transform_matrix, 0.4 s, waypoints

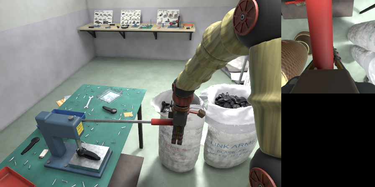R 319 -325 928, 4 -3 -100, 33 -94 4, 18. Base. Camera 124 233 1532, 48 -70 -53, -84 -55 -4
matrix: 0.942 0.334 0.037 0.319 0.335 -0.942 -0.029 -0.325 0.025 0.040 -0.999 0.928; gripper: 0.018
base: 0.000 0.000 0.000

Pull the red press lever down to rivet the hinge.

matrix: 0.942 0.333 0.041 0.321 0.334 -0.942 -0.037 -0.328 0.027 0.049 -0.998 0.920
base: -0.001 0.001 0.000
